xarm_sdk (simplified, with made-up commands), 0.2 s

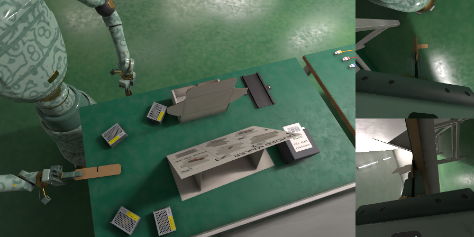R 410 -290 803, 85 52 1, 1 0 -100, 3. L 283 257 562, 0 -22 -97, 0 97 -22, 3. Base. Camera 829 -307 1737, -15 40 -90, 91 40 3
right.set_servo_cartesian([409.6, -289.7, 803.0, -89.3, -0.5, -58.6])
right.set_gripper_position(21)
left.set_servo_cartesian([283.4, 257.1, 561.6, -167.0, -0.1, 179.9])
left.set_gripper_position(21)
base.move(0.0, 0.0, 0.0)

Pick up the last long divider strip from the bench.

right.set_servo_cartesian([398.3, -295.8, 814.6, -89.3, -0.3, -58.6])
right.set_gripper_position(26)
left.set_servo_cartesian([283.4, 257.1, 561.7, -167.0, -0.1, 179.8])
left.set_gripper_position(25)
base.move(0.0, 0.1, 0.0)
